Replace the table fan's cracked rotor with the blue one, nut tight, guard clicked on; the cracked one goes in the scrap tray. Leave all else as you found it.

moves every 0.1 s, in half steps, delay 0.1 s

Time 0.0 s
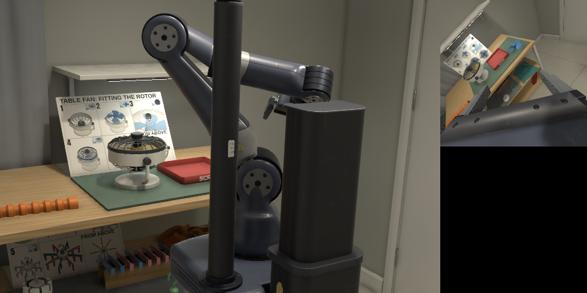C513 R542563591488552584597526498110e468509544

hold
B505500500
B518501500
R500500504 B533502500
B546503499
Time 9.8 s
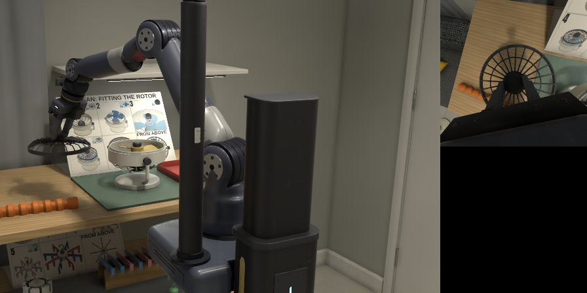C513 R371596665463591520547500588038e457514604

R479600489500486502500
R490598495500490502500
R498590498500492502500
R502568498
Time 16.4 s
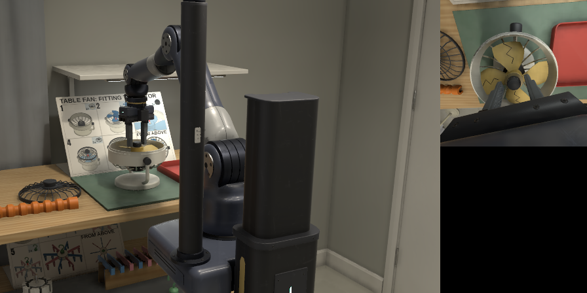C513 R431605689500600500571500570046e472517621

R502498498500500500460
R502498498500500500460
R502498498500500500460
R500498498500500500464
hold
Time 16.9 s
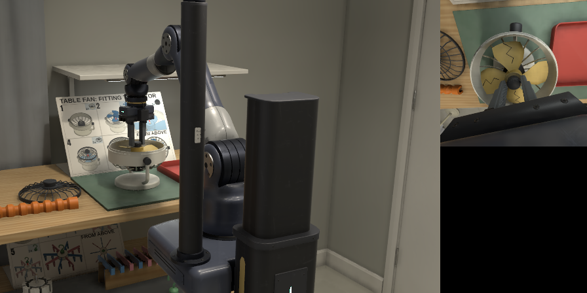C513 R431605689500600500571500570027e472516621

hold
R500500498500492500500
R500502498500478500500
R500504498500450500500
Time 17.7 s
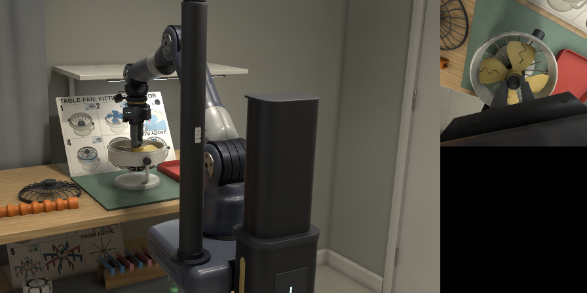C513 R431605689500600500523500597026e472517621

R500504498500392502500
R500504498500392502500
R500504498500392502500
R500504500500392502500
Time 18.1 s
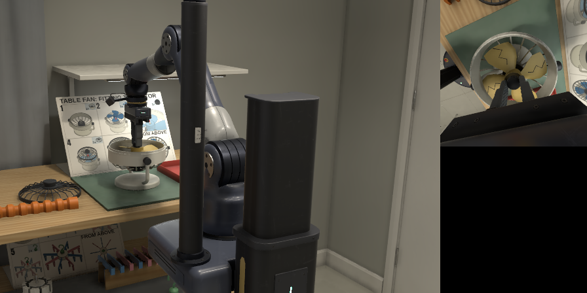C513 R431605689500600500445500583026e472516621

R500504500500392502500
R500504500500392502500
R500504500500392502500
R500504500500390502500
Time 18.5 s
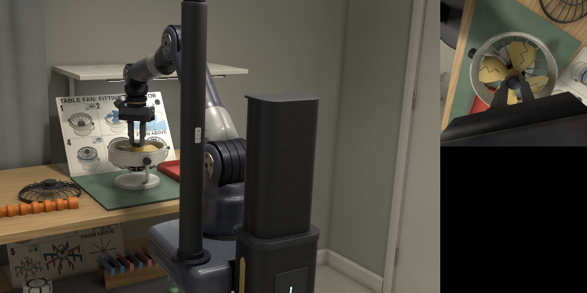C513 R431605689500600500402500518026e471516621

R500504500500390502500
R500504500500392502500
R500504500500392502500
R500504500498392502500
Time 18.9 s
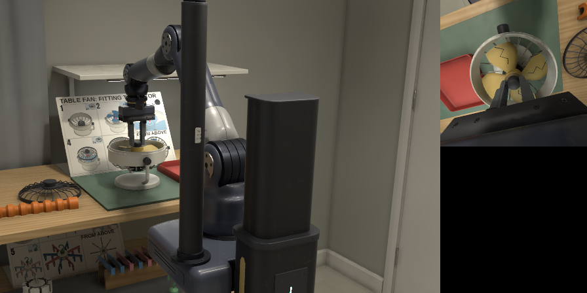C513 R431605689500600500420500440026e472516620

R500504500498390502500
R500504498500392502500
R500504498500392502500
R500504498498392502500
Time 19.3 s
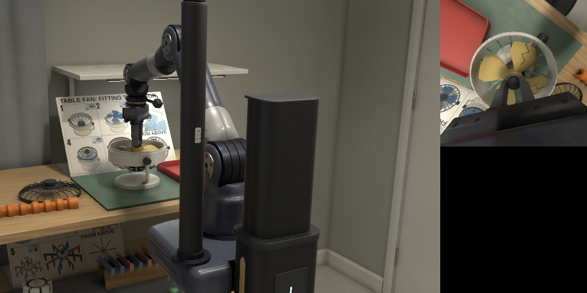C513 R431605689500600500488500401026e472516620

R500504498500392502500
R500502498500390500500
R500502498500390500500
R500502498500392502500
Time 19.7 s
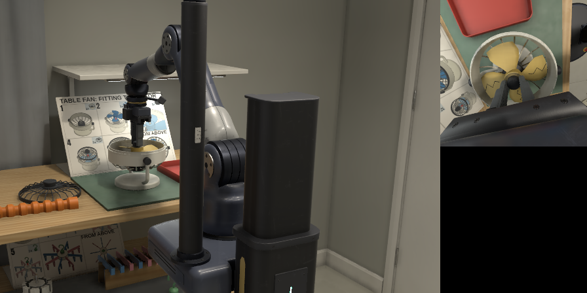C513 R431605689500600500564500423026e472516620

R500500498500392502500
R500500498500392502500
R500498498500392502500
R500498498500418502500
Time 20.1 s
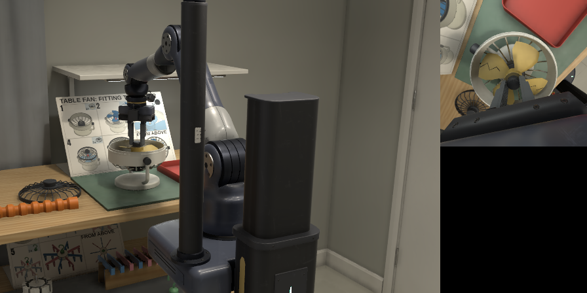C513 R431605689500600500600500494026e472516620

R500498498500458502500
hold
hold
R500498498500500500514
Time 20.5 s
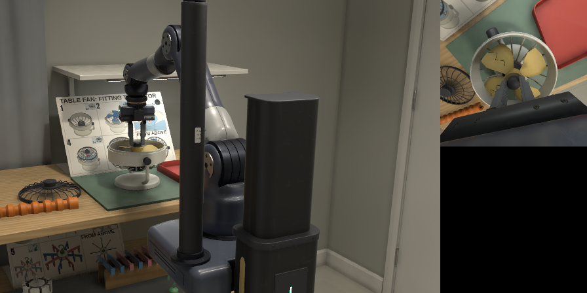C513 R431605689500600500595500532026e472516620

hold
hold
hold
hold
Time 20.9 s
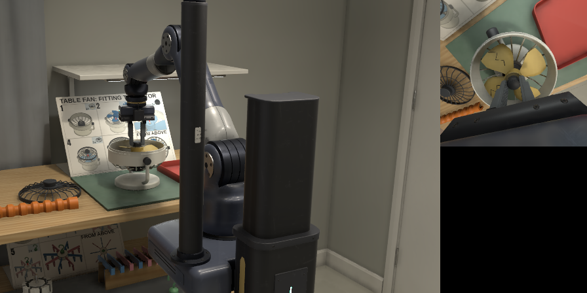C513 R431605689500600500595500532026e472516620

hold
hold
hold
R502498498500508502500
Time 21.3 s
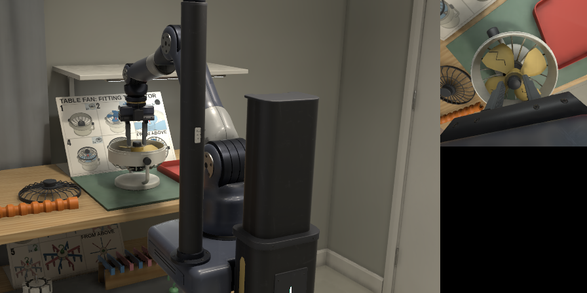C513 R430604689500600500595500532040e471516620

R502498498500548500500
R502498500500588500500
R502500500500606500500
R502500498500610500500
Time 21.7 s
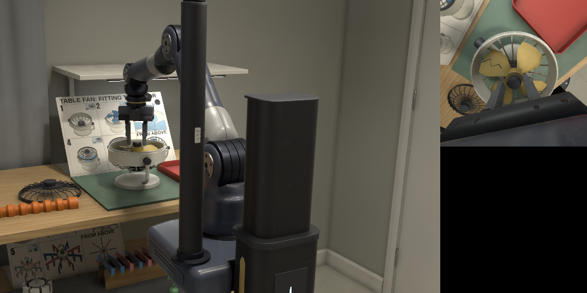C513 R430604689500600500599500488040e472516620

R502498498500612500500
R502498498500610500500
R502498498498610500500
R502498498498610500500
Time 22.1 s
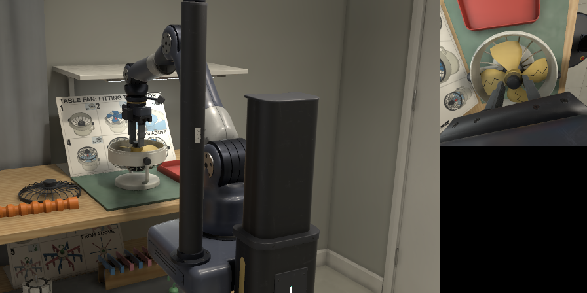C513 R430605689500600500557500418040e472516620

R502498500500610498500
R502498498500610498500
R502500498500610500500
R502498498500612500500
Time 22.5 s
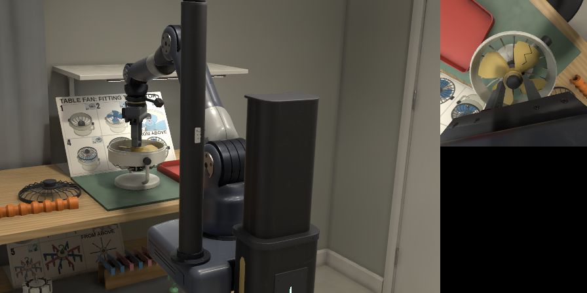C513 R430605689500600500478500402040e471516621

R502498498500612500500
R502498498500610500500
R502498500500610500500
R502498500500610500500
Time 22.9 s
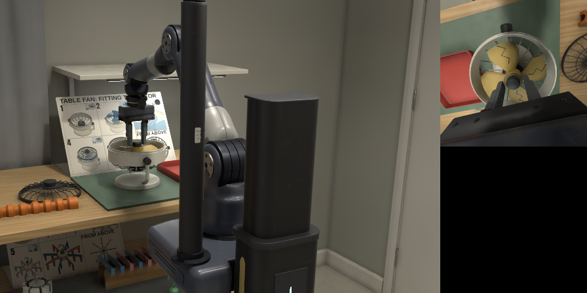C513 R431605689500600500413500451040e472516620

R502500498500610500500
R502498498500612500500
R500498498500610500500
R500498498500608500500
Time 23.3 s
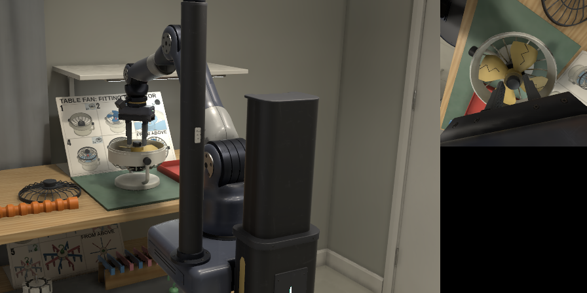C513 R431604689500600500405500532040e472516620

R502498498500610500500
R502498498500612500500
R502498500500612500500
R502500500500612500500
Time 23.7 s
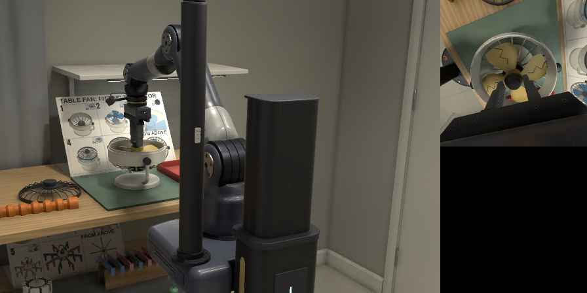C513 R430604689500600500460500592040e472516620

R502500498500610500500
R502498498500608500500
R502498498500610500500
R502498498500604500500
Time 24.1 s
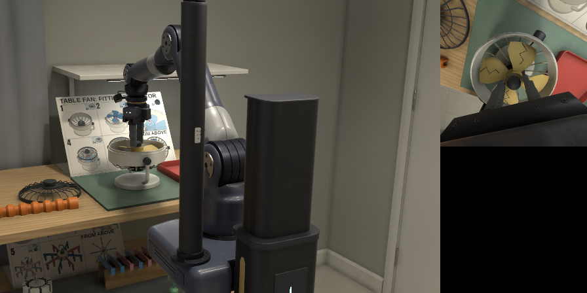C513 R430605689500600500541500591040e472516620

R502498498500566500500
hold
hold
hold
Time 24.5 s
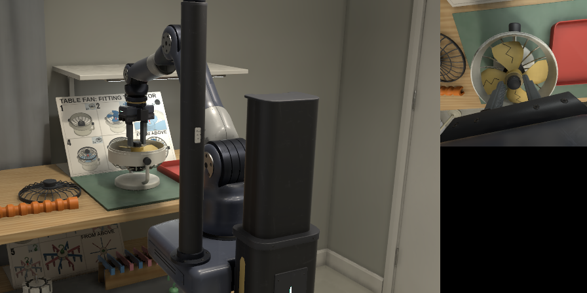C513 R431605689500600500573500569040e472516620

R502498500500500500460
hold
hold
hold
hold
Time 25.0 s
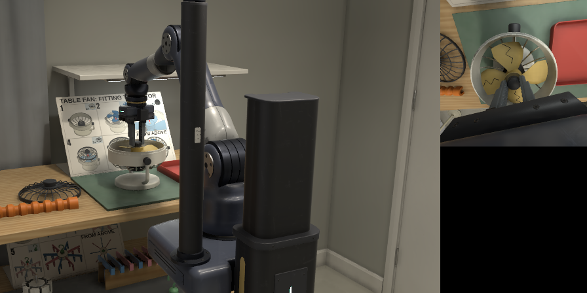C513 R431605689500600500573500568027e472516621

hold
R502500498500474500500
R502500498500430500500
R502500498500400500500
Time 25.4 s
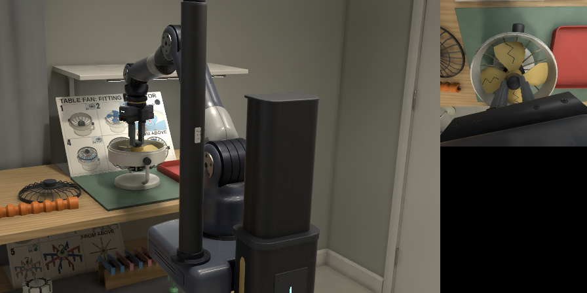C513 R431605689500600500562500579026e472516621

R502502498500392502500
R502502498500390502500
R502504498500390500500
R502504498500390500500
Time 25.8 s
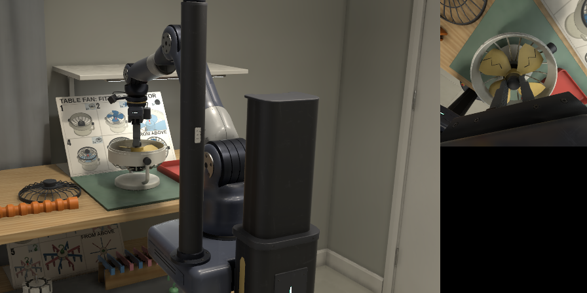C513 R431604689500600500485500599026e472516620

R502504498500390500500
R502504500500390500500
R502504500500388500500
R502504500500390502500
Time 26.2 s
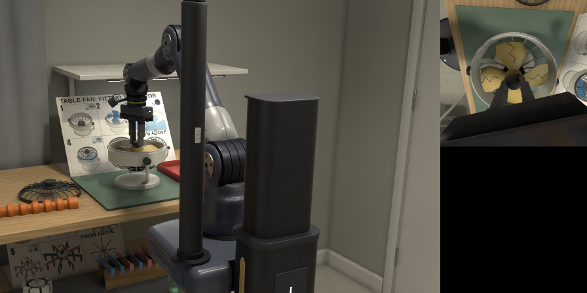C513 R431604689500600500417500555026e472516620

R500504500500390502500
R500504500500390500500
R500504500500388500500
R500504500500390502500
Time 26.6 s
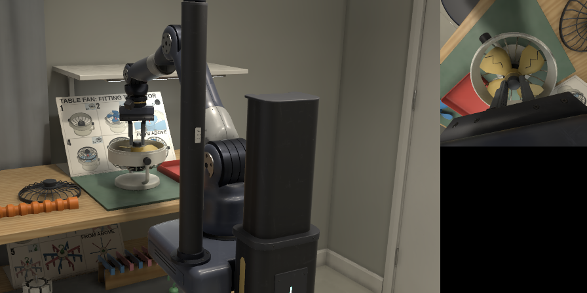C513 R431604689500600500403500476026e472516620

R500504500500388502500
R500504500500390502500
R500504500500390502500
R498504500500390502500
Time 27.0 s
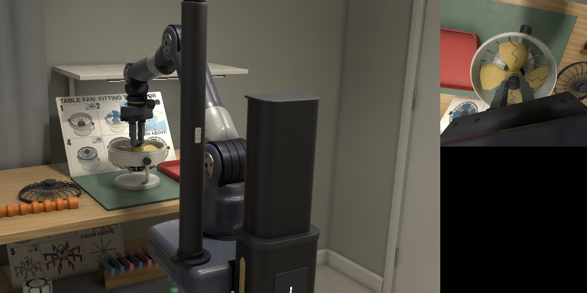C513 R431604689500600500453500412026e472516620

R498504500500388502500
R498504498500390502500
R498504498500390502500
R498504498498388502500
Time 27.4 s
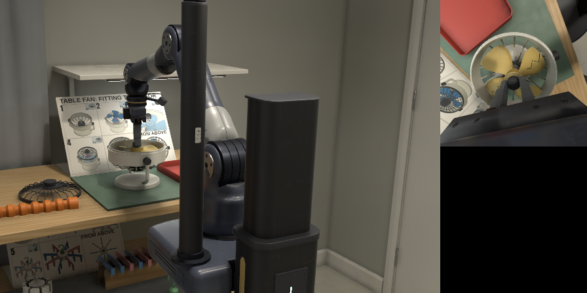C513 R431604689500600500534500406026e472516620

R498502498498390502500
R498502498500390502500
R500500498500388502500
R500500498500388500500
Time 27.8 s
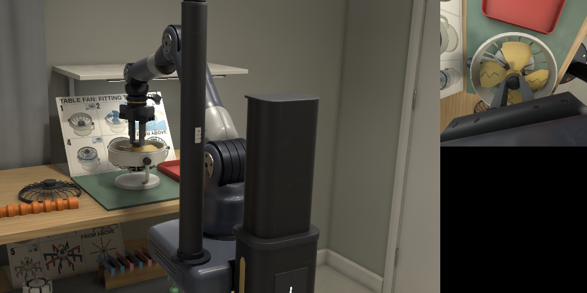C513 R431604689500600500592500462026e472516621

R500500498500388500500
R500498498500414502500
R500498496500458502500
hold
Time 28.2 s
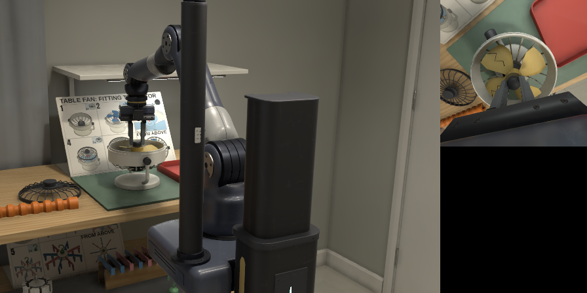C513 R431604689500600500595500530026e472516620

hold
R500498498500502500514
hold
hold
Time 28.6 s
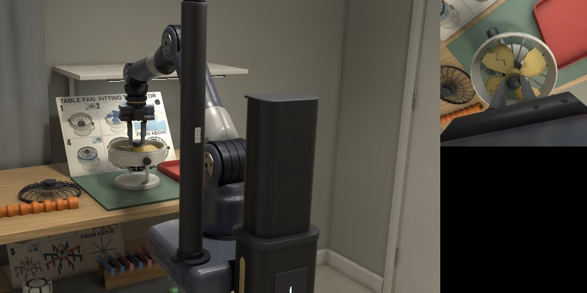C513 R430604689500600500595500532034e472516620

hold
R502498498500508502500
R502498498500546500500
R502498498500588500500
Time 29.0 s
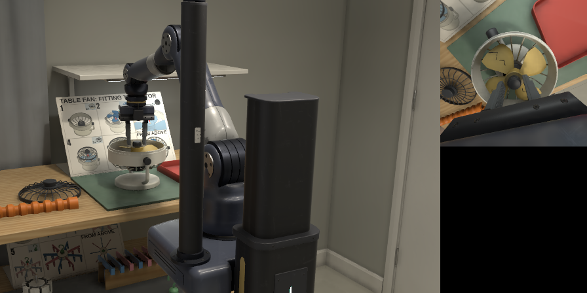C513 R430604689500600500597500525040e472516620

R502500498500608500500
R502500498500610500500
R502498500500610500500
R502498500500610500500
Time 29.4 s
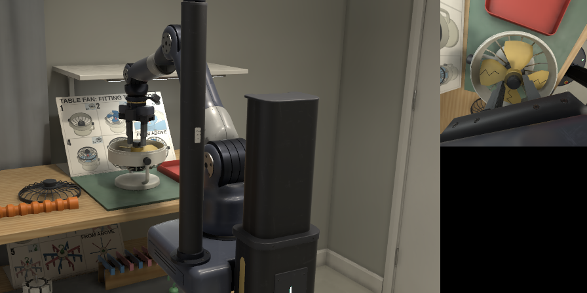C513 R430604689500600500585500448040e472516620

R502498498498610500500
R502498498498612500500
R502498498500612498500
R502500498500610498500
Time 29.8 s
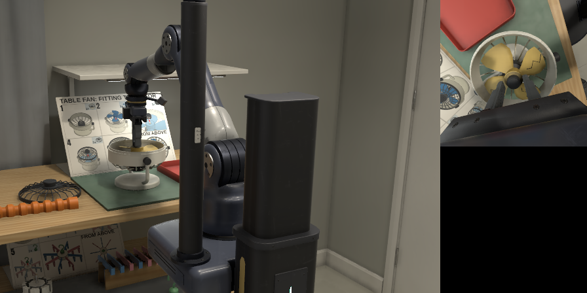C513 R431604689500600500519500402040e472516621

R502500498500608500500
R502498500500612500500
R502496498500610500500
R502498498500610500500
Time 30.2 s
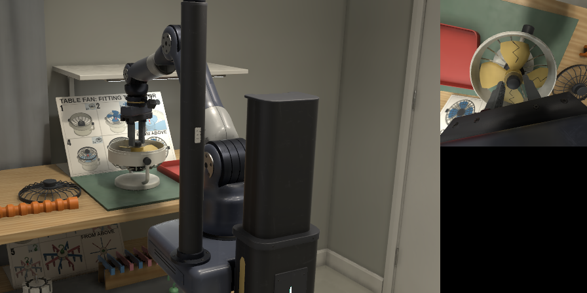C513 R431604689500600500440500420040e472516620

R502498498500612500500
R502500500500608500500
R502500498500610500500
R502498498500612500500
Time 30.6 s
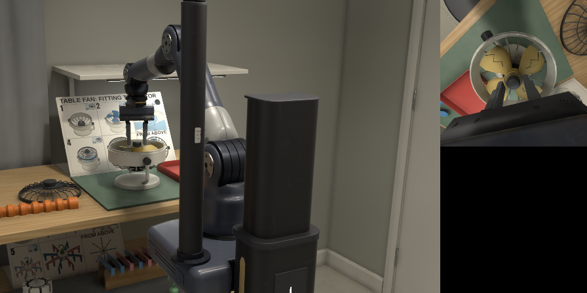C513 R431604689500600500401500490040e472516620

R500498498500612500500
R500498500500610500500
R502498498500610500500
R502498498500608500500
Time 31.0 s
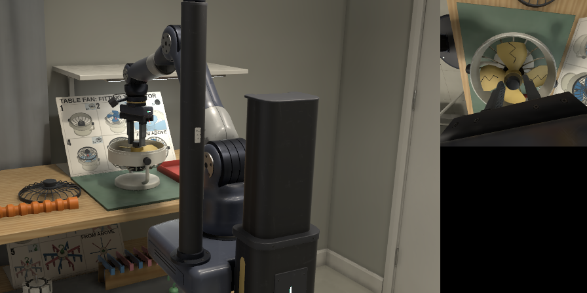C513 R430604689500600500426500568040e472516620

R502498498500610500500
R502498498500610500500
R502498498500610500500
R502498500500612500500
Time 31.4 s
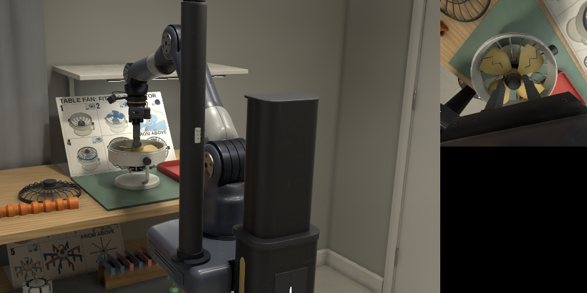C513 R431604689500600500501500600040e472516620

R502500500500610500500
R502500498500602500500
R502498498500562500500
R502496498500522500500
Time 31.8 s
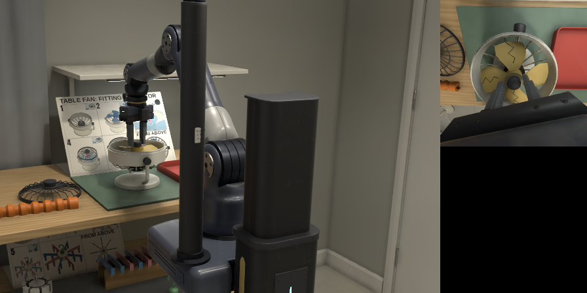C513 R431604689500600500570500571040e472516620

hold
hold
R502500498500498500460
hold
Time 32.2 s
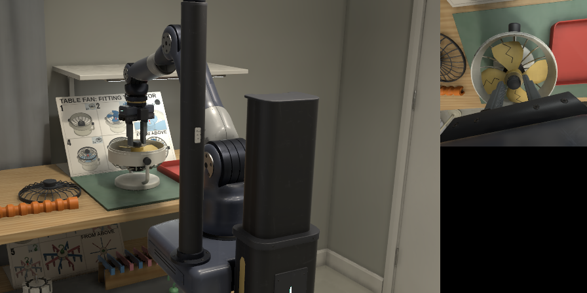C513 R431604689500600500573500568040e472516620

hold
hold
R500498498
hold
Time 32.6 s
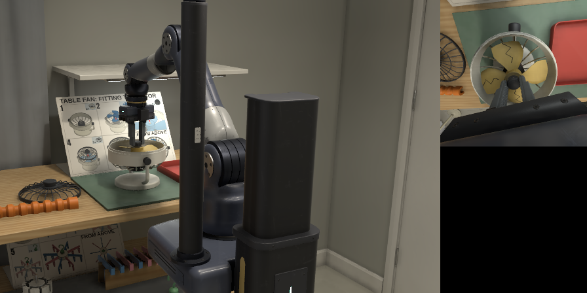C513 R431604689500600500573500569026e472516620

R500498498500492500500
R500498498500454500500
R500500498500412500500
R500500498500392502500
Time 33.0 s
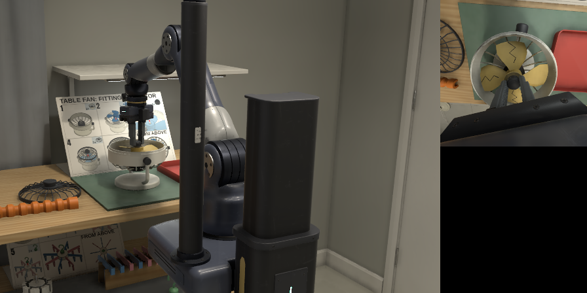C513 R431604689500600500554500584026e472516620

R500502498500390502500
R500502498500390502500
R500502498500388502500
R500502498500390502500
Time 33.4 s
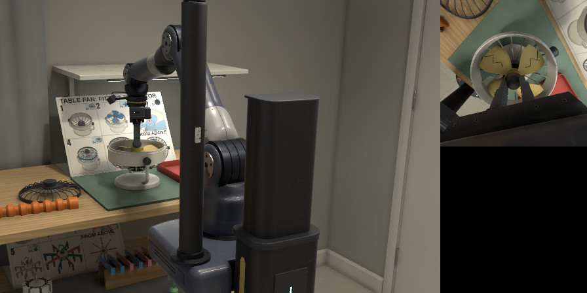C513 R431604689500600500475500597026e472516621

R500502498500390502500
R500502498500388502500
R500502498500388502500
R500502498500390502500
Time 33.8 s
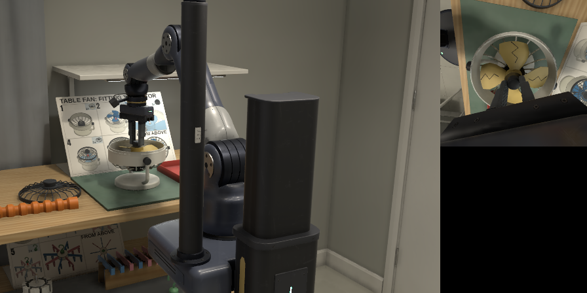C513 R431604689500600500411500546026e472516620

R500502498500390502500
R500502498500388502500
R500502498500388502500
R500502498500390502500
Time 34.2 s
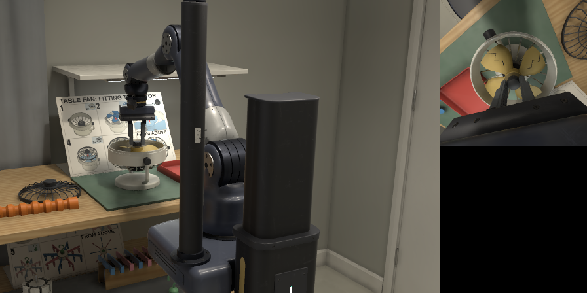C513 R431604689500600500406500465026e472516620

R500502498500390502500
R500502498498390502500
R500502498498390502500
R500502498500390502500
